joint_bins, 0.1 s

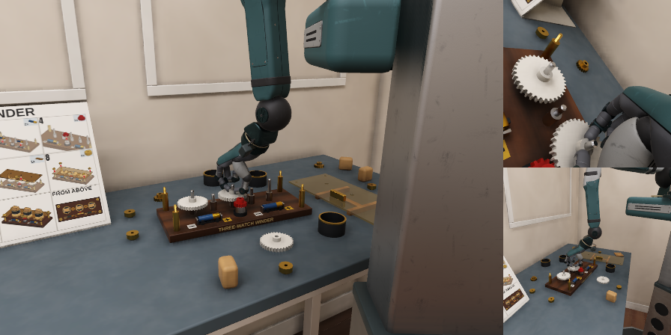R joints -49 72 116 -44 -3, 335 336 53, 2 -3 -100, 62 78 -1, 5, tips 18 32 107, 18 60 108, 7 45 66. Torso joints 907. Base. Camera -489 266 385, 95 3 -31, 3 -100 1

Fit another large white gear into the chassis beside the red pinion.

128 129 127 128 128 6 128 128 128 128 128 128 128 128 128 128 128 128 128
